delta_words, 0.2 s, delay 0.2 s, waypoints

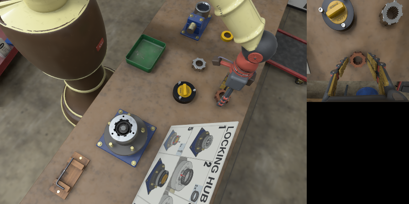R 275 697 340, 0 100 -1, 43 1 90, 67. Camera 726, 1 91 40, 100 -1 0

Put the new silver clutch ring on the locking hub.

R left 1 up 2 tipaway 0 open 9
